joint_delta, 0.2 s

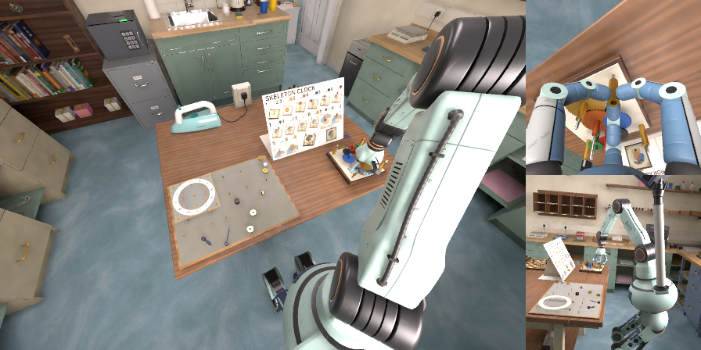R joints 50 27 108 11 39 -87, 281 -365 80, 0 -1 -100, 88 48 -1, 9, tips 0 -12 132, 11 6 132, -11 7 132. Torso joints 222. Base. Head -24 55. Camera 41 180 679, 52 -23 -82, -41 -91 0

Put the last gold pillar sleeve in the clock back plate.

R498514505505481496491t500503498i495497497m506496496 B500500500 E501500
